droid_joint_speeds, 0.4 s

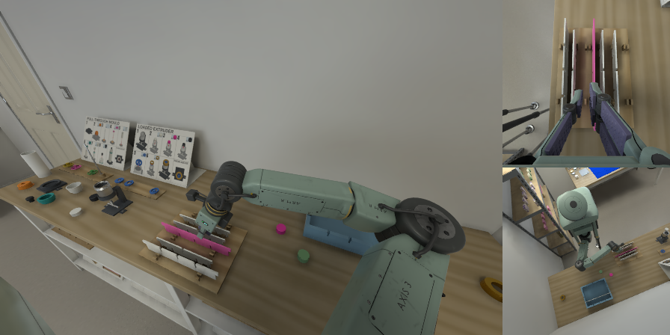R joints 27 100 -73 133 -77 70 13, 463 327 933, -4 44 -90, 99 11 0, 11. Torso joints 620. Base. Camera 235 42 1372, 75 40 -53, 47 -88 0

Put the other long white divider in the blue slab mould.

[-0.49, 0.18, -0.11, -0.02, -0.17, -0.13, 0.53, 0.91, 0.000, 0.000, 0.000, 0.000]
